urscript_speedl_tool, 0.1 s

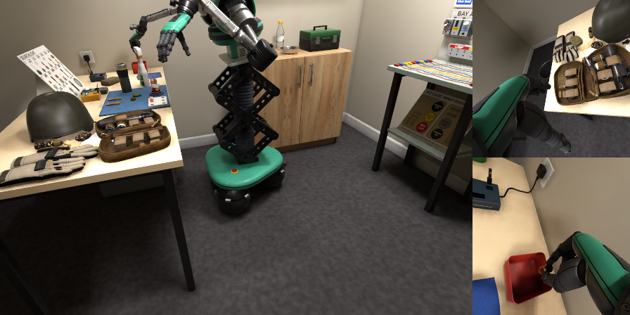R -730 314 2083, -1 100 -1, -90 0 43, 4, tips 15 33 124, 16 60 125, 6 44 66, -10 41 59, -21 41 54. L -229 175 1039, 0 100 -1, 69 1 73, 96, tips 15 12 123, 21 -106 124, 4 -106 125, -12 -107 122, -28 -104 102. Base. Camera 1207, -3 51 86, 100 5 0

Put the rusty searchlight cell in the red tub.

speedl(in_tool([0.002, 0.004, 0.005, 0.00, 0.00, 0.00]), a=5) # right
rq_move(255) # right
set_thumb([0.000, 0.000, 0.000]) # right
set_index([0.000, 0.000, 0.000]) # right
set_middle([0.000, 0.000, 0.000]) # right
set_ring([0.000, 0.000, 0.000]) # right
set_little([0.000, 0.000, 0.000]) # right
speedl(in_tool([0.000, 0.000, 0.000, 0.00, 0.00, 0.00]), a=5) # left
rq_move(0) # left
set_thumb([0.000, 0.000, 0.000]) # left
set_index([0.000, 0.000, 0.000]) # left
set_middle([0.000, 0.000, 0.000]) # left
set_ring([0.000, 0.000, 0.000]) # left
set_little([0.000, 0.000, 0.000]) # left
set_base([0.000, 0.000, 0.00])
